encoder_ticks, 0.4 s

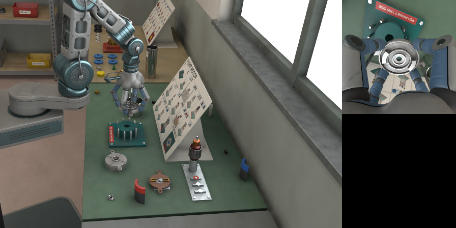R joints 33 -34 -1 143 0 38 -39, 434 -81 130, 0 0 -100, 75 66 0, 76, tips 0 -48 157, 48 0 157, 0 47 157, -47 0 157. Torso joints 581. Base. Camera -248 -1313 919, 51 70 -50, 83 -55 8
2420,1658,2034,3680,2044,2476,1599,76,0,-48,157,48,0,157,0,47,157,-47,0,157,581,0,0,2048

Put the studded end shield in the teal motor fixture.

2551,1516,2113,3707,2045,2370,1615,61,0,-26,150,13,4,145,0,13,145,-13,4,144,581,0,0,2048
